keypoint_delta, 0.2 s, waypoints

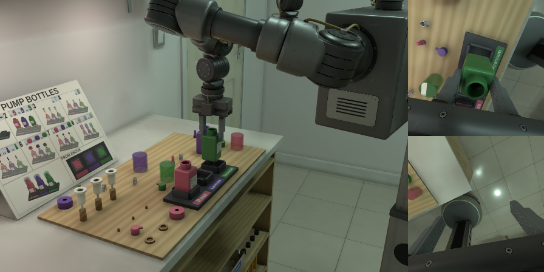R 309 297 1596, 0 100 0, 63 0 77, 110. L 26 459 1202, 0 100 0, 91 0 -41, 47. Base. Camera 595, 0 36 93, 100 0 0

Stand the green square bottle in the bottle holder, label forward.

R501500500 L507505506488500503511500498 B500500500
